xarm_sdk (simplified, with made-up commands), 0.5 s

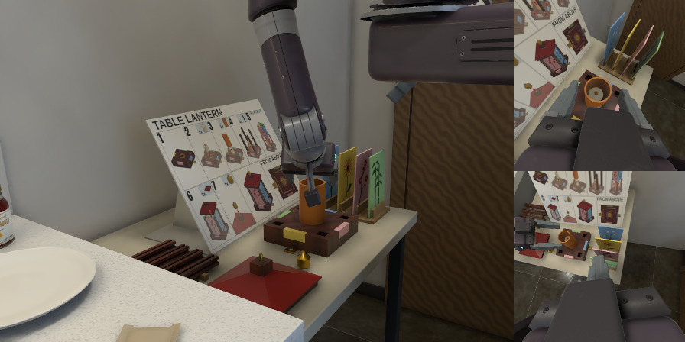R 324 -168 287, 54 40 -74, 59 -81 -1, 0. L 356 59 141, 51 -63 -58, -78 -62 -1, 76. Base. Camera -243 681 387, 75 -60 -26, -63 -78 -3
right.set_servo_cartesian([324.3, -168.3, 287.4, -179.5, -42.1, 35.9])
right.set_gripper_position(0)
left.set_servo_cartesian([356.2, 59.1, 140.7, -178.8, -54.4, -52.5])
left.set_gripper_position(688)
base.move(0.0, 0.0, 0.0)

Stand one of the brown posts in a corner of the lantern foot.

right.set_servo_cartesian([324.3, -169.1, 287.3, -179.6, -42.0, 35.9])
right.set_gripper_position(4)
left.set_servo_cartesian([358.1, 102.8, 166.3, -177.2, -36.5, -61.9])
left.set_gripper_position(603)
base.move(-0.1, -0.1, 0.0)
